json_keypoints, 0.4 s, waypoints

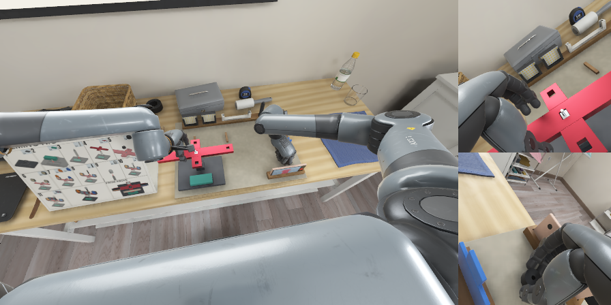R 454 -315 39, 0 0 -100, -87 -49 0, 22, tips 17 25 124, 25 64 124, 6 63 125, -13 40 66. L 479 96 169, -1 -10 -99, -100 3 0, 52, tips 17 -12 123, 27 -81 125, 6 -81 125, -13 -40 66. Base. Head -10 58. Camera 118 -12 703, 52 -9 -85, -17 -98 0
{"right": {"points": [453.4, -315.0, 159.3, 472.3, -305.0, 39.3, 435.7, -325.7, 39.2], "thumb": [17.1, 25.1, 123.9], "index": [25.1, 64.1, 124.5], "middle": [5.6, 63.3, 125.5], "ring": [-13.1, 40.3, 66.5]}, "left": {"points": [480.0, 108.3, 288.5, 443.2, 97.0, 169.2, 515.5, 94.6, 169.1], "thumb": [16.7, -12.0, 123.3], "index": [26.6, -80.8, 124.8], "middle": [5.6, -80.9, 124.7], "ring": [-13.1, -40.3, 66.2]}, "base": [0.0, 0.0, 0.000], "head": [-0.175, 1.017]}

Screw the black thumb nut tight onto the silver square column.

{"right": {"points": [454.3, -315.3, 167.6, 465.7, -309.6, 47.7, 444.0, -321.5, 47.6], "thumb": [19.0, 44.8, 118.9], "index": [25.0, 57.0, 122.6], "middle": [5.6, 53.6, 121.3], "ring": [-13.1, 40.3, 63.5]}, "left": {"points": [480.1, 108.3, 288.3, 443.2, 97.6, 169.0, 515.6, 94.1, 168.9], "thumb": [16.7, -11.5, 123.8], "index": [27.0, -80.7, 124.8], "middle": [5.6, -80.7, 124.7], "ring": [-13.2, -40.3, 66.5]}, "base": [0.3, 0.0, -0.001], "head": [-0.175, 1.015]}
